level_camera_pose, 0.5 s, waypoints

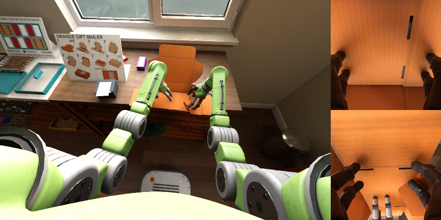R 166 672 474, -37 93 5, -15 0 -99, 84, tips 18 -50 147, 18 50 147, -18 48 147, -18 -50 147. L -36 686 522, 2 99 10, -99 0 16, 126, tips 18 75 146, 18 -75 146, -18 -74 147, -18 74 147. Base. Head 4 59. Camera 702, 0 86 52, 100 0 0
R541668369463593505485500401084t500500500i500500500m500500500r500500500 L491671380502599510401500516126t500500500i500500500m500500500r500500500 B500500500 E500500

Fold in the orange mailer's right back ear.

R564669371469595505485500401085m500502499 L491674380502599510401500517119t499489503i500513504 E500499
